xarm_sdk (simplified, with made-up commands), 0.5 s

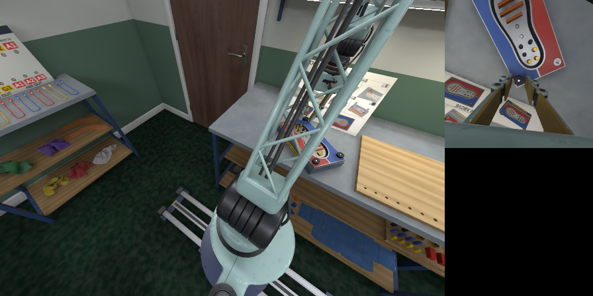R 4 -638 85, 0 0 -100, 96 27 0, 38. Base. Camera 23 147 595, 36 -52 -77, -83 -56 0
arm.set_servo_cartesian([3.9, -637.7, 84.7, -179.9, -0.1, 105.8])
arm.set_gripper_position(184)
base.move(0.0, 0.0, 0.0)

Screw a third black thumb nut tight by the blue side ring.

arm.set_servo_cartesian([3.9, -637.7, 84.7, -179.9, -0.1, 144.2])
